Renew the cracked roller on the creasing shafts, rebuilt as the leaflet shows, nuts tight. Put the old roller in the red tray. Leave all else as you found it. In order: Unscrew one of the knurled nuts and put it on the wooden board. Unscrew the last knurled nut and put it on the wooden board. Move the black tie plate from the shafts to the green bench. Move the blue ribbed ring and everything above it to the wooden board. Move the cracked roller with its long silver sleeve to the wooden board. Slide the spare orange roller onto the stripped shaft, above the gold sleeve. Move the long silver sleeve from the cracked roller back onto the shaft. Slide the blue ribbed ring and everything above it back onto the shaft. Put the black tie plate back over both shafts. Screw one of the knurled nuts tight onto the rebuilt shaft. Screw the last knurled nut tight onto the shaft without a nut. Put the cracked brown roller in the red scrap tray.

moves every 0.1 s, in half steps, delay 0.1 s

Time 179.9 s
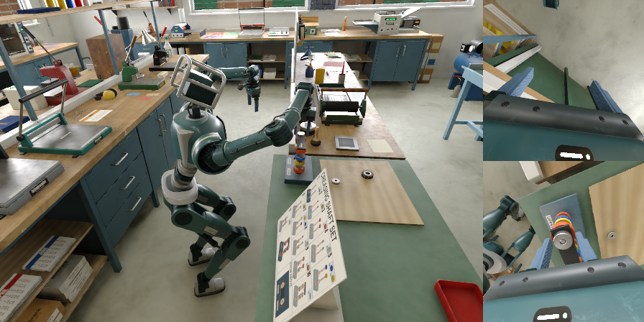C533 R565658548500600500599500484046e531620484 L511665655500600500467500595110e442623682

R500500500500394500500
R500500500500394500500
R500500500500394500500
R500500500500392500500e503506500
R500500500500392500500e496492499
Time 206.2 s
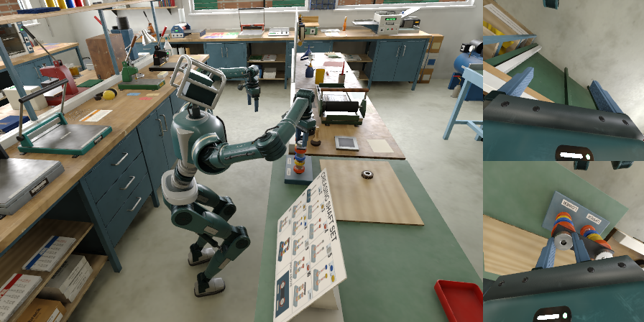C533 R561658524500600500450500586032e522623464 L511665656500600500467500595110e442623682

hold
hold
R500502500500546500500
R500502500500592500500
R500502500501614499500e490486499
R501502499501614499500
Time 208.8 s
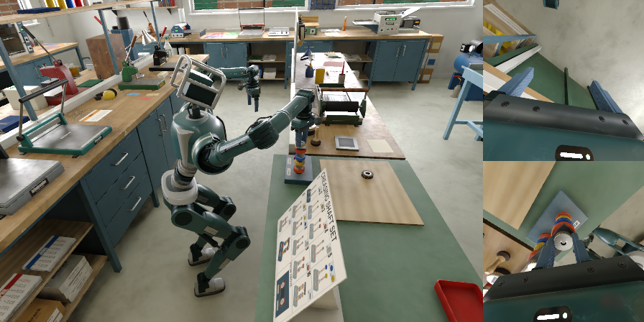C533 R561658524500600500423500437032e515612465 L511665656500600500467500595110e442623682

R500502500501614499500
R500502500501606499500
R500502500500568500500
R500502500500526500500
hold
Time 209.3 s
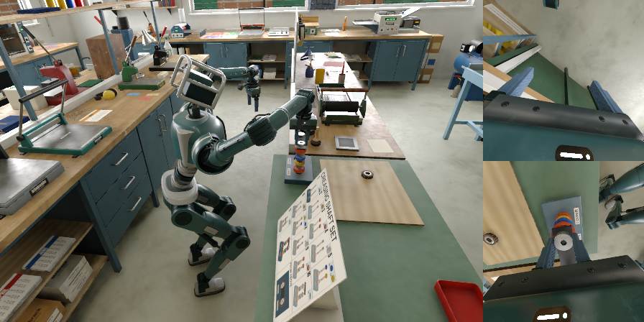C533 R561658524500600500401500513032e514610466 L511665655500600500467500595110e442623682

hold
R500502500500498500514
hold
hold
R500500500501500499500
R500500500501492499500
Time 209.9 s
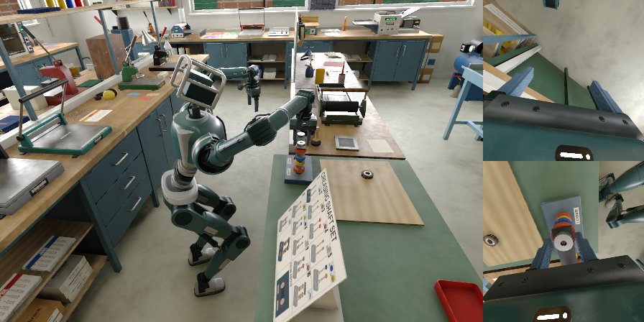C533 R561658524500600500401500513046e514610466 L511665655500600500467500595110e442623682

R500498500500454500500
R500498500500412500500
R500500500500390500500
R500500500500386500500
R500500500499384499500
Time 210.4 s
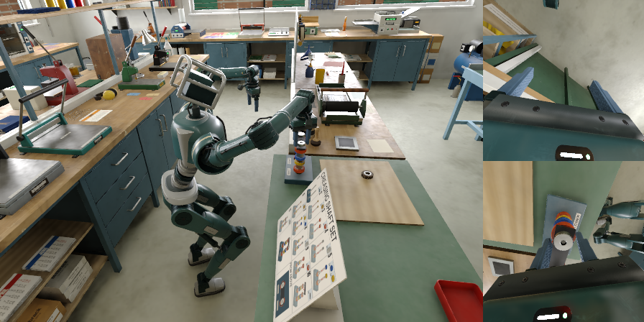C533 R561658524500600501408500462046e516613465 L511665655500600500467500595110e442623682

R500500500499384499500e508514497
R500500500500386500500
R500500500500386500500
R500500500500386500500
R500500500500384500500e507512499
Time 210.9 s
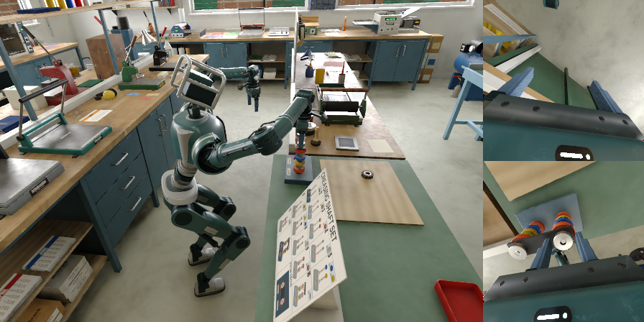C533 R561658524500600500487500401046e519618464 L511665656500600500467500595110e442623682

R500498500499384499500
R500498500500386500500
R500500500500386500500
R501500499500386500500e507512499
R500500500500384500500
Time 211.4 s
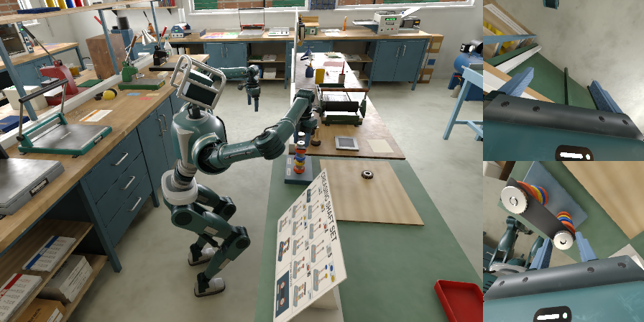C533 R561658524500600500579500439046e521622463 L511665655500600500467500595110e442623682

R499500501500384500500
R500500500500386500500e506510500
R500500500500386500500
R500498500500386500500
R500500500500384500500
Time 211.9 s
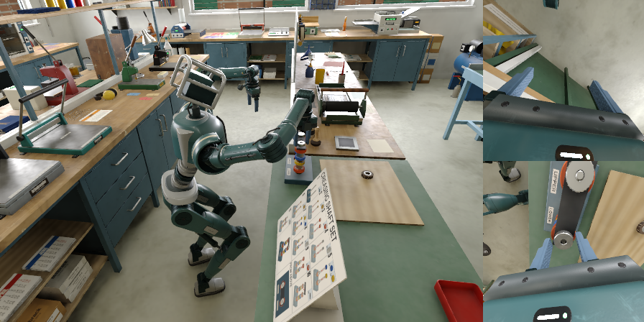C533 R561658524500600500593500538046e523625463 L511665655500600500467500595110e442623682

R500500500500384500500e504506501
R500500500500386500500
R500498500500386500500e497494500
R500500500500392500500
R500498500501432499500
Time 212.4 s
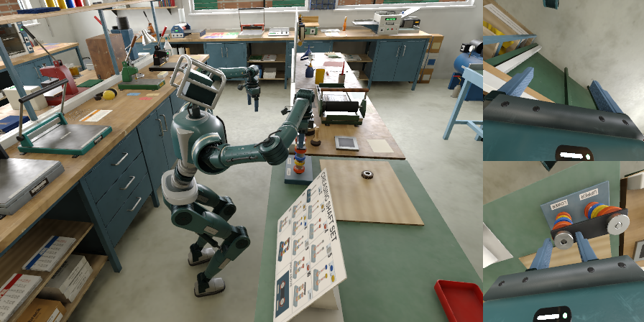C533 R561658524500600500514500599046e524627464 L511665655500600500467500595110e442623682

R500500500500474500500
hold
hold
hold
R500500500500500500476
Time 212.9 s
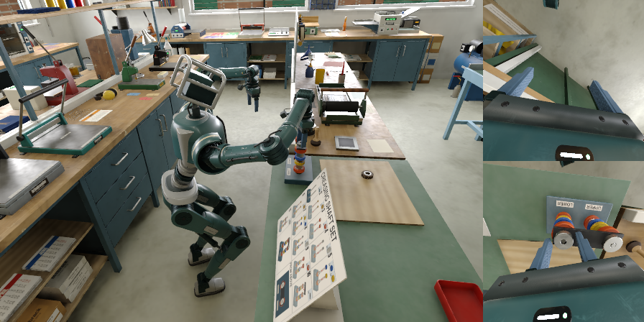C533 R561657524500600500483500599046e524628464 L511665655500600500467500595110e442623682

hold
hold
hold
hold
hold
R500500500500526500500
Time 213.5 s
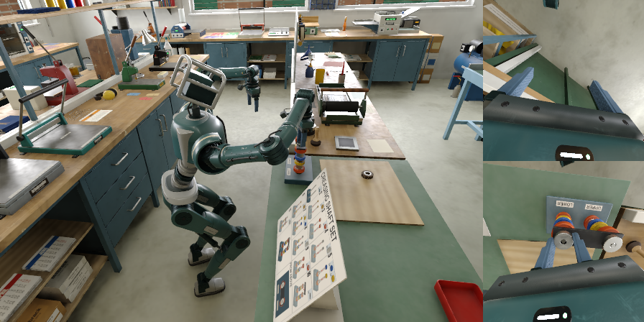C533 R561657524500600500483500599034e524628464 L511665655500600500467500595110e442623682

R500500500500570500500e493488499
R500500500500602500500
R501500499500614500500
R501500499500616500500e493486501
R501500499500616500500
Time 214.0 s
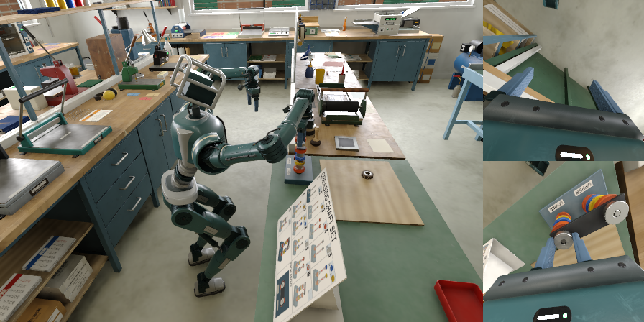C533 R561657524500600500554500584034e523625464 L511665656500600500467500595110e442623682

R501500499500614500500
R501500499500614500500e492486500
R501500499500616500500
R501500499500616500500
R501500499500616500500e489482500
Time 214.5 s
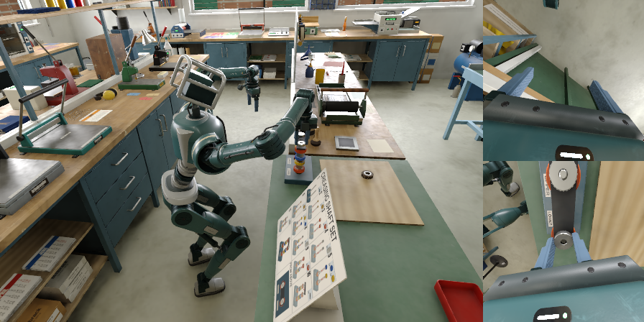C533 R561658524500600500600500495034e521622464 L511665656500600500467500595110e442623682

R500500500500616500500
R499500499500616500500
R499500499500616500500
R499500499501616501500e489482503
R500500500501614501500
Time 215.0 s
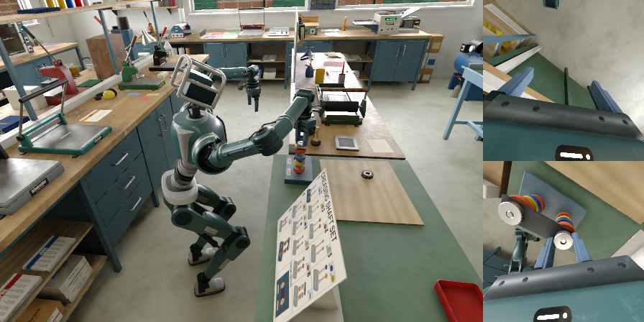C533 R561658524500600500546500411034e519618464 L511665656500600500467500595110e442623682

R500500500501614501500
R500500500501616501500e487480504
R500500500501616501500
R500500500500614500500
R500500500500614500500e497496500
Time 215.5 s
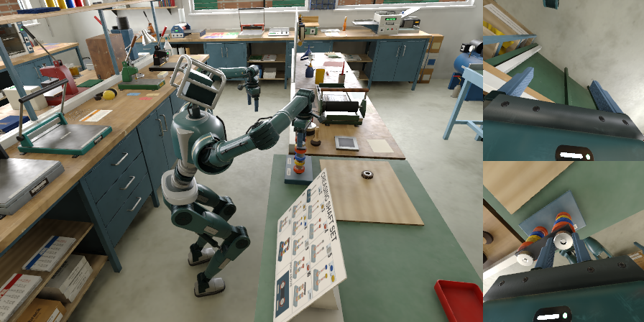C533 R561658524500600500446500416034e516613465 L511665655500600500467500595110e442623682

R500500500500616500500
R500500500500616500500e500502497
R500500500501616499500
R500500500501590499500
R500500500500546500500
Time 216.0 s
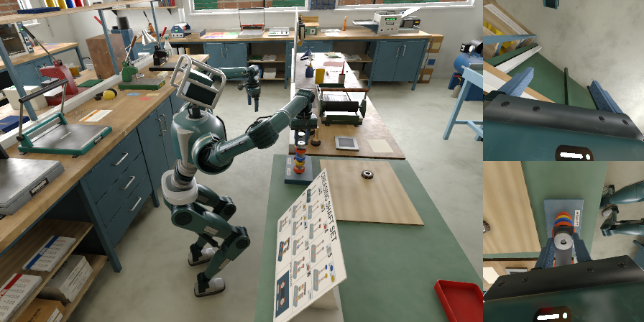C533 R561658524500600500400500503034e515612465 L511665655500600500467500595110e442623682

hold
hold
R500500500500500500511
hold
hold
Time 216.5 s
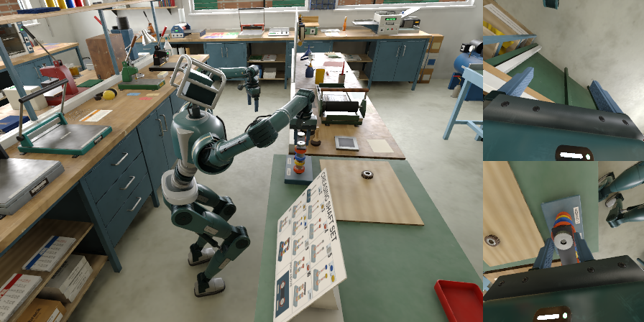C533 R561658524500600500401500515044e514611466 L511665655500600500467500595110e442623682

hold
R500500500500492500500
R500500500500456500500
R500500500500418500500
R500500500500398500500
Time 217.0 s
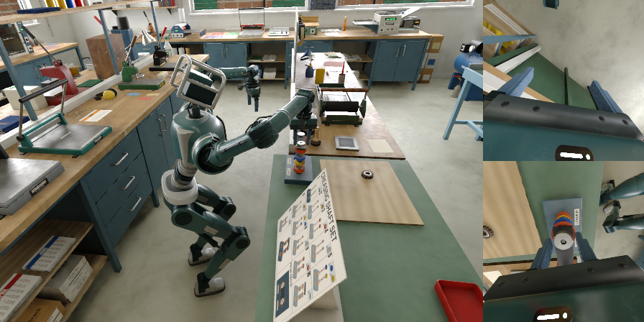C533 R561658524500600500400500493045e515612465 L511665655500600500467500595110e442623682

R500500500500394500500
R500500500500394500500e507514496
R500500500500394500500
R500500500499394499500
R501500499501394499500
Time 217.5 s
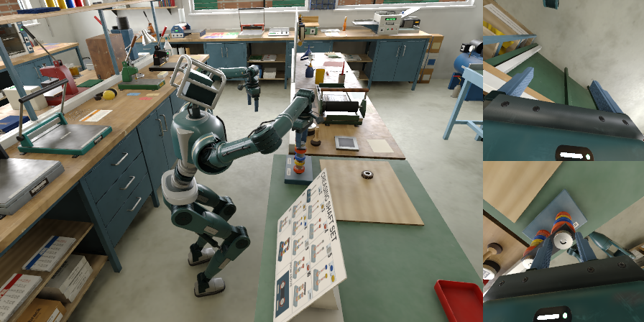C533 R561658524500600500448500414045e518616464 L511665655500600500467500595110e442623682

R500502500500394500500e507514496
R500500500500394500500
R499500501499392499500
R500500500500392500500e507512499
R500500500500394500500
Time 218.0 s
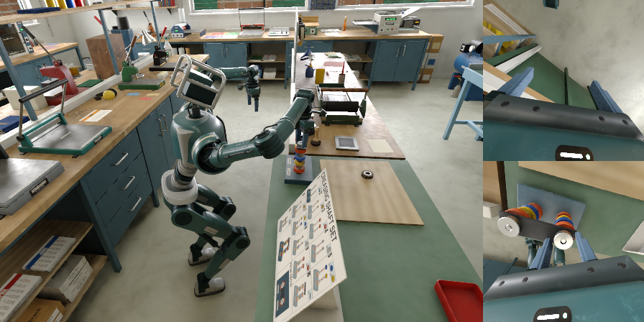C533 R561658524500600500541500409045e520621463 L511665655500600500467500595110e442623682

R500500500500394500500
R500500500500394500500
R500500500500394500500e506510500
R500500500500394500500
R500500500500392500500
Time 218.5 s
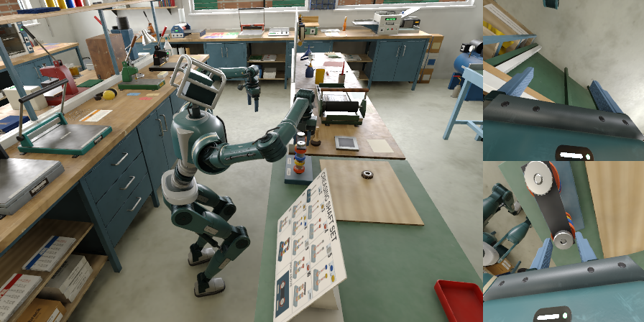C533 R561658524500600500598500482045e522624463 L511665655500600500467500595110e442623682

R500502500500392500500e504510499
R500502500500394500500
R500500500500394500500
R500500500500394500500
R500500500500394500500e499500499
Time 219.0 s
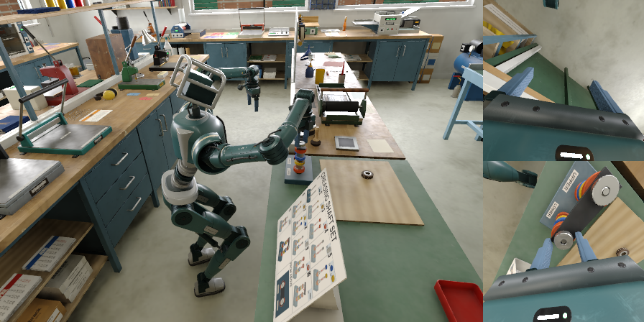C533 R561658524500600500570500571045e524627464 L511665655500600500467500595110e442623682

R500500500500394500500e493490499
R500498500501394499500
R500500500500400500500
R500500500499436499500
R501500501500476500500
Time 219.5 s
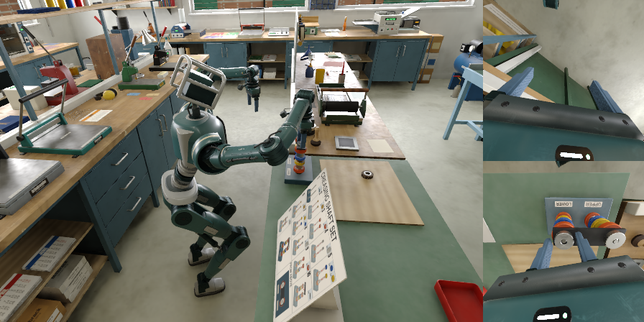C533 R561658524500600500486500599045e524628463 L511665655500600500467500595110e442623682

R500500500500496500500
hold
R500500500500500500477
hold
hold
hold
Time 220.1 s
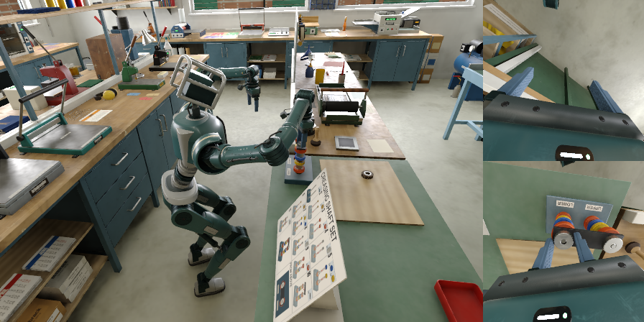C533 R561658524500600500481500598035e525629464 L511665655500600500467500595110e442623682

R500500500500508500500
R500500500500546500500e494490497
R500500500500590500500
R500500500500612500500
R500500500500614500500e492486500
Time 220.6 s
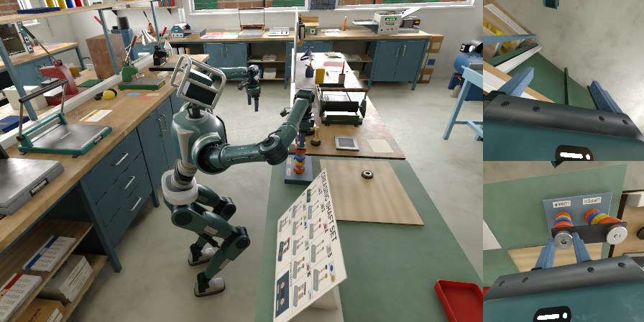C533 R561658524500600500514500599033e524627463 L511665655500600500467500595110e442623682

R500500500500614500500
R500500500500616500500
R500500500501616501500e492486500
R500500500501616501500
R500500500500616500500
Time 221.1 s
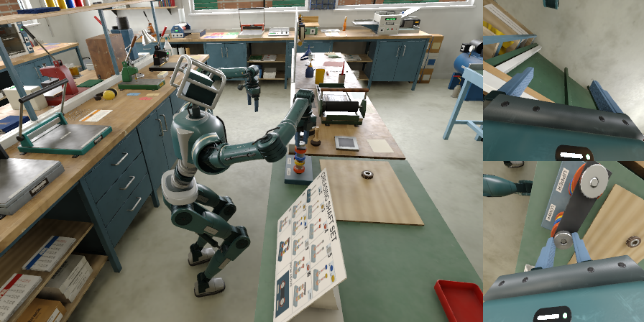C533 R561658524500600500593500538033e522624463 L511665655500600500467500595110e442623682

R500500500500616500500
R500500500500614500500e490482501
R500500500501614501500
R500500500501616501500
R500500500501616501500e490484501
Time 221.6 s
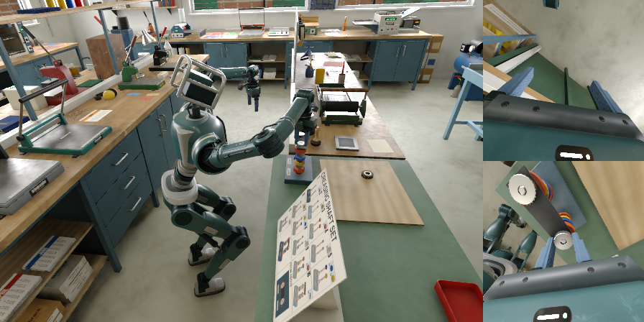C533 R561658524500600500579500439033e520620463 L511665655500600500467500595110e442623682

R500500500501614501500
R500500500501614501500
R500500500501616501500e489482503
R500500500500616500500
R500500500500616500500
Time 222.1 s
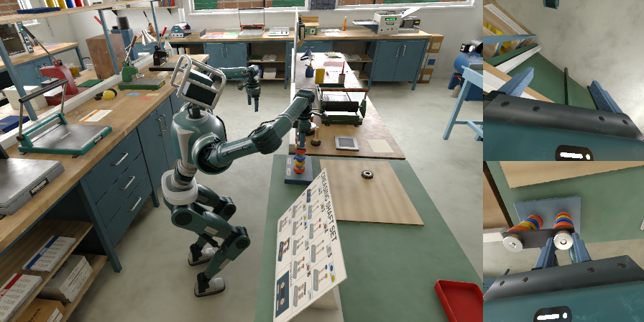C533 R561658524500600500487500401033e517616464 L511665655500600500467500595110e442623682

R500500500500616500500
R500500500500614500500
R500500500500614500500e493492501
R500500500500616500500
R500500500500608500500
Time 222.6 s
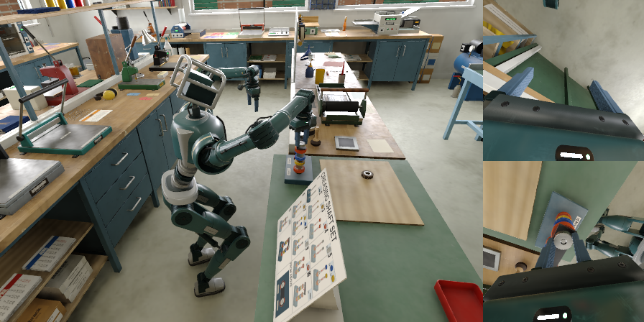C533 R561658524500600500408500462033e515612465 L511665655500600500467500595110e442623682

R500500500500570500500
hold
hold
hold
R500500500500500500512
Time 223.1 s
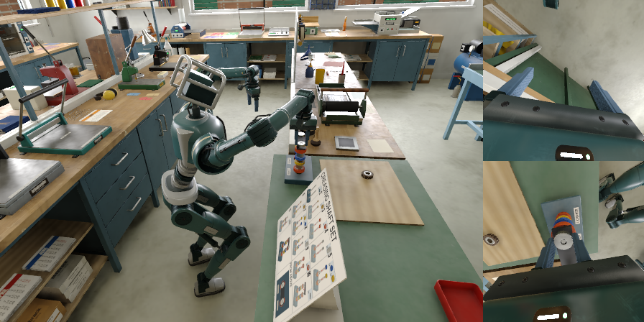C533 R561658524500600500401500513033e514610466 L511665655500600500467500595110e442623682

hold
hold
hold
R500500500500474500500
R500500500500430500500
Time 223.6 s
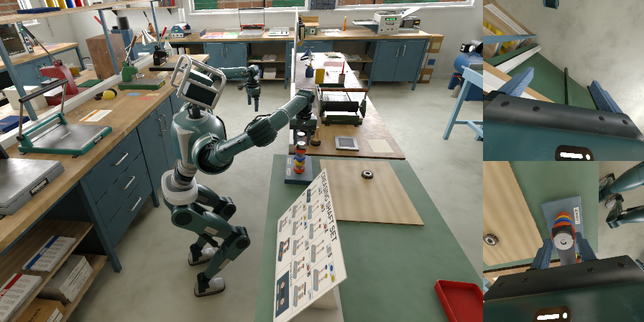C533 R561658524500600500401500511045e514610466 L511665655500600500467500595110e442623682

R500500500500398500500
R501500499500388500500e510516493
R500500500500386500500
R500500500500384500500
R500502500500384500500
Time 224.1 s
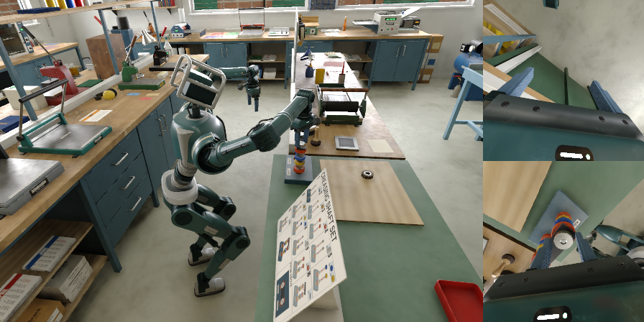C533 R561658524500600500432500427045e517614465 L511665655500600500467500595110e442623682

R500500500500386500500e507516496
R500500500499386499500
R500500500500384500500
R500500500500384500500e508514497
R500500500501386499500
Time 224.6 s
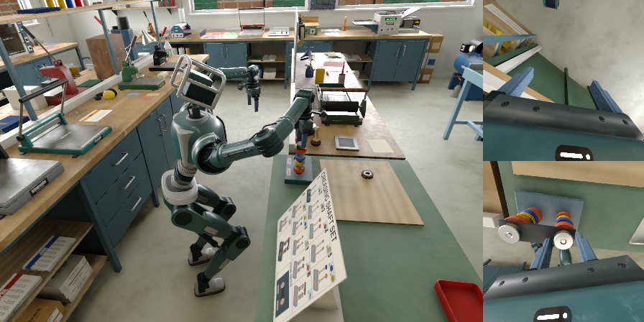C533 R561658524500600500529500404045e520620464 L511665656500600500467500595110e442623682

R500500500500386500500
R500500500500386500500e507512499
R500500500500386500500
R500500500500384500500
R500502500500384500500
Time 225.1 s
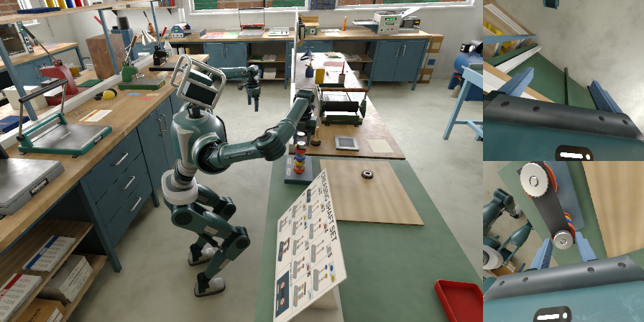C533 R561658524500600500597500477045e522623463 L511665655500600500467500595110e442623682

R500500500500386500500e504510499
R500500500499386499500
R500500500499384499500
R500502500500384500500e506512500
R500500500500386500500
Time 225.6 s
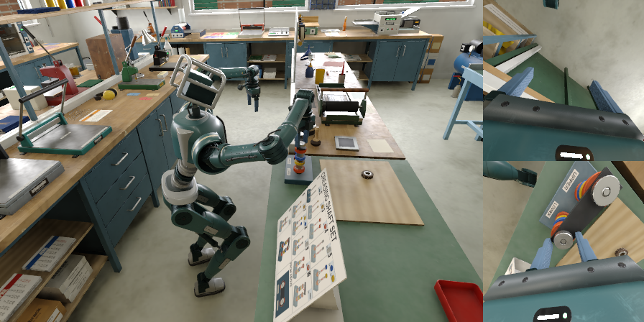C533 R561658524500600500569500573045e524627463 L511665656500600500467500595110e442623682

R500498500500386500500e500502500
R500500500500386500500e497494500
R500500500500384500500
R500500500500384500500
R500502500500410500500e504506501
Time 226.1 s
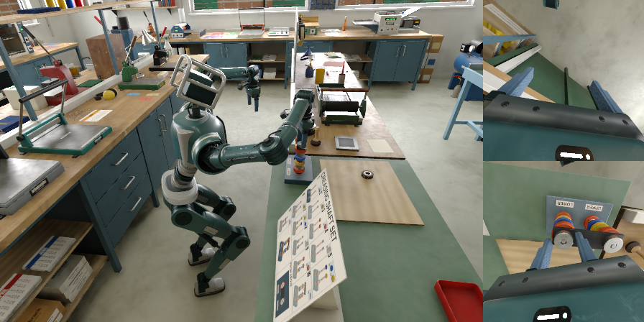C533 R561658524500600500472500596045e524628463 L511665655500600500468500595110e442623682

R500500500500456500500
R500498500499488499500
R500500500
R500500500500500500500
hold
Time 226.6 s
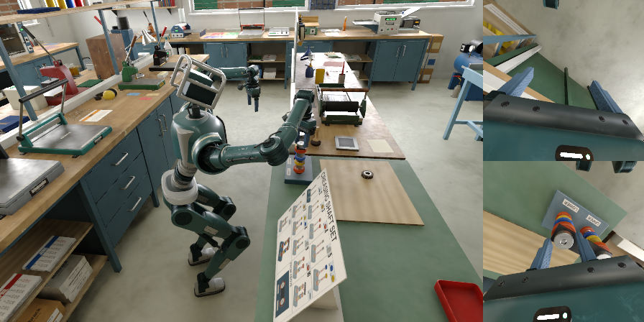C533 R561658524500600500444500583045e525628464 L511665655500600500467500595110e442623682

R500500500500500500477
hold
hold
hold
hold
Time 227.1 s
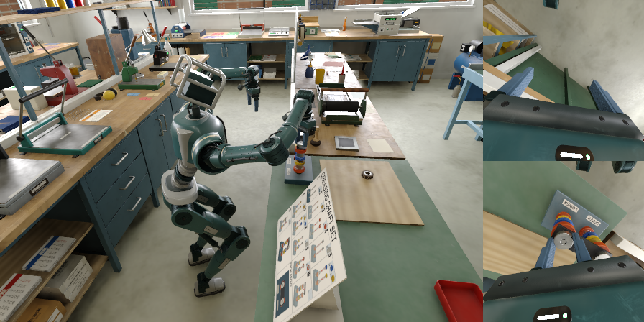C533 R561658524500600500444500583034e525628463 L511665655500600500467500595110e442623682

hold
R500500500500526500500
R500500500500570500500
R500500500500602500500
R500500500500614500500e492484500
R500500500500616500500
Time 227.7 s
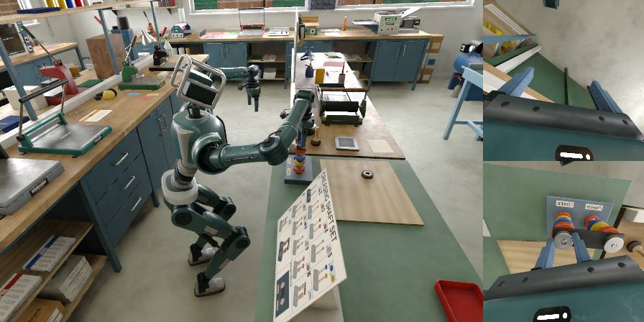C533 R561658524500600500494500600034e524628463 L511665655500600500467500595110e442623682

R500500500501616501500
R501500499501614501500
R501500499500614500500e492486500
R501500499500616500500
R501500499500616500500
